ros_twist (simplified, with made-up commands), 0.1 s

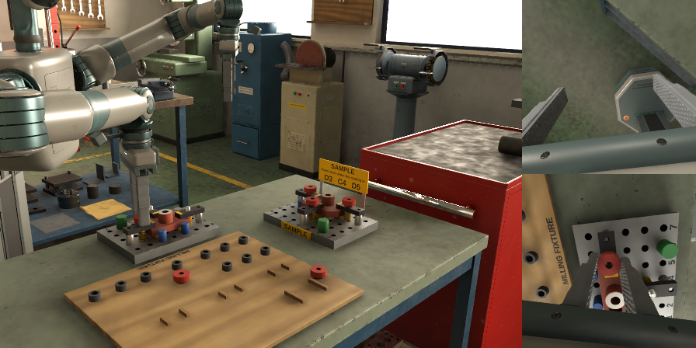R 396 -289 80, 0 0 -100, -48 88 0, 33. L 556 259 273, 0 0 -100, 0 -100 0, 128. Base. Camera 684 -1390 540, -2 95 -31, 100 2 1

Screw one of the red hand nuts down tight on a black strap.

right_twist: {linear: {x: -0.009, y: -0.001, z: -0.001}, angular: {x: 0.00, y: 0.00, z: -2.08}}
right_gripper: {position: 0.023}
left_twist: {linear: {x: 0.000, y: 0.000, z: 0.000}, angular: {x: 0.00, y: 0.00, z: 0.00}}
left_gripper: {position: 0.128}
cmd_vel: {linear: {x: 0.000, y: 0.000}, angular: {z: 0.00}}
